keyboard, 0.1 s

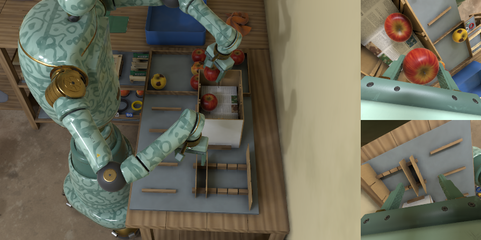R 11 1248 800, -1 100 0, -98 -1 21, 78. L 104 1212 1187, -23 96 14, -60 -25 76, 69. Base. Camera 1454, -2 79 62, 100 2 0

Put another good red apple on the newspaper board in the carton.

L> f12 w1 x2
